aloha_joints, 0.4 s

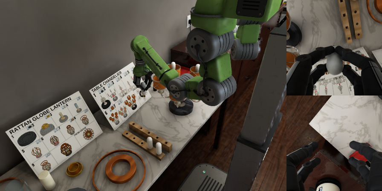R joints 55 -8 88 33 116 153 16, 335 -560 346, -1 1 -100, 70 71 0, 60, tips 19 -38 147, 18 38 147, -18 38 146, -18 -38 147. L joints -11 -17 71 64 105 165 8, 468 121 297, 0 0 -100, 31 95 0, 0, tips 19 8 145, 18 -7 146, -18 -8 145, -18 8 146. Torso joints 839. Base. Camera -182 807 923, 56 -59 -58, -76 -65 -8
[-0.193, -0.302, 1.248, 1.124, 1.828, 2.880, 0.140, 0.00, 0.019, 0.008, 0.145, 0.018, -0.007, 0.146, -0.018, -0.008, 0.145, -0.018, 0.008, 0.146, 0.959, -0.133, 1.542, 0.584, 2.024, 2.662, 0.272, 0.47, 0.019, -0.038, 0.147, 0.018, 0.038, 0.147, -0.018, 0.038, 0.146, -0.018, -0.038, 0.147, 0.839, 0.000, 0.000, 0.000]

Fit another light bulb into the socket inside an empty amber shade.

[-0.352, -0.181, 1.315, 0.935, 1.830, 2.892, 0.964, 0.00, 0.018, 0.003, 0.143, 0.018, 0.005, 0.140, -0.018, 0.002, 0.141, -0.018, -0.004, 0.140, 0.959, -0.134, 1.542, 0.584, 2.024, 2.662, 0.271, 0.48, 0.019, -0.038, 0.147, 0.018, 0.038, 0.146, -0.018, 0.038, 0.146, -0.018, -0.038, 0.147, 0.839, 0.000, 0.000, 0.000]
